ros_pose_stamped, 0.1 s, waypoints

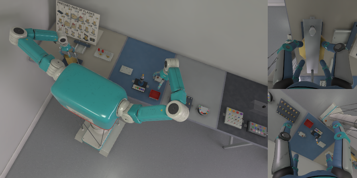R 338 -363 1281, 0 0 -100, 0 100 0, 126, tips 0 -73 123, 72 0 123, 0 72 123, -72 0 123. L 301 451 1012, 0 -1 -100, 60 80 -1, 68, tips 0 41 123, 41 0 123, 0 -41 123, -41 0 123. Base. Camera -293 -350 2419, 38 10 -92, 47 -88 10
right_pose: {position: {x: 0.3377, y: -0.3632, z: 1.2814}, orientation: {x: 0.000, y: -1.000, z: 0.000, w: 0.001}}
right_gripper: {position: 0.1261}
right_thumb: {thumb_x: 0.0000, thumb_y: -0.0726, thumb_z: 0.1232}
right_index: {index_x: 0.0724, index_y: 0.0000, index_z: 0.1233}
right_middle: {middle_x: 0.0000, middle_y: 0.0724, middle_z: 0.1233}
right_ring: {ring_x: -0.0724, ring_y: 0.0000, ring_z: 0.1233}
left_pose: {position: {x: 0.3011, y: 0.4511, z: 1.0119}, orientation: {x: -0.315, y: -0.949, z: 0.003, w: 0.000}}
left_gripper: {position: 0.0685}
left_thumb: {thumb_x: 0.0000, thumb_y: 0.0410, thumb_z: 0.1228}
left_index: {index_x: 0.0408, index_y: 0.0000, index_z: 0.1230}
left_middle: {middle_x: 0.0000, middle_y: -0.0409, middle_z: 0.1231}
left_ring: {ring_x: -0.0411, ring_y: 0.0000, ring_z: 0.1233}
base: {forward: 0.0000, left: 0.0000, turn_left: 0.000}

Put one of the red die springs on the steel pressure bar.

right_pose: {position: {x: 0.3377, y: -0.3631, z: 1.2815}, orientation: {x: 0.000, y: -1.000, z: 0.000, w: 0.000}}
right_index: {index_x: 0.0723, index_y: 0.0000, index_z: 0.1233}
right_ring: {ring_x: -0.0723, ring_y: 0.0000, ring_z: 0.1233}
left_pose: {position: {x: 0.3079, y: 0.4467, z: 1.0584}, orientation: {x: -0.319, y: -0.948, z: 0.005, w: 0.001}}
left_gripper: {position: 0.0689}
left_thumb: {thumb_x: 0.0000, thumb_y: 0.0414, thumb_z: 0.1228}
left_index: {index_x: 0.0410, index_y: 0.0000, index_z: 0.1230}
left_middle: {middle_x: 0.0000, middle_y: -0.0410, middle_z: 0.1231}
left_ring: {ring_x: -0.0415, ring_y: 0.0000, ring_z: 0.1233}
